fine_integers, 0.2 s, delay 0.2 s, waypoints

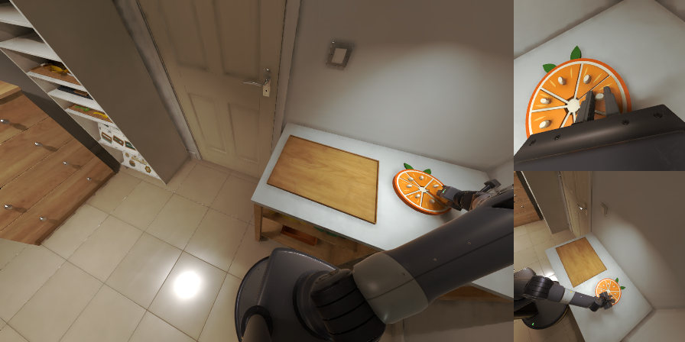R 633 -429 46, 67 -14 -73, -21 -98 0, 19. Base. Camera 9 180 700, 54 22 -81, 38 -92 0
63286,-42855,4642,28360,-2979,11212,1894,0,0,0

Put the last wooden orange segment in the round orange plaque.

63282,-42811,3742,28351,-2876,11245,0,-26,-18,-2
